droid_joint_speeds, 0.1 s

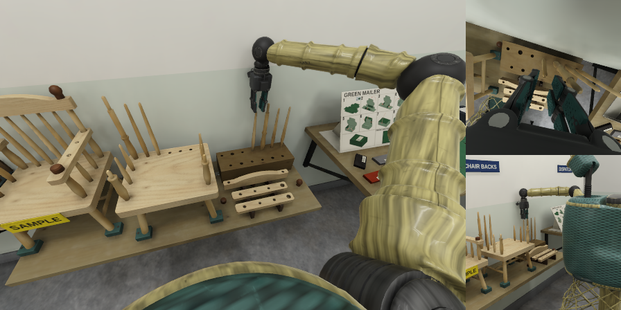R joints 122 58 60 91 106 88 -141, 774 -447 381, 0 0 -100, -17 -98 0, 27. Torso joints 545. Base. Head -24 43. Camera 126 -34 779, 67 -29 -68, -40 -92 0

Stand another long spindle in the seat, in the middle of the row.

[-0.09, 0.02, -0.03, 0.05, -0.05, -0.12, -0.06, 0.76, -0.001, 0.000, 0.000, 0.00, 0.00, 0.00]
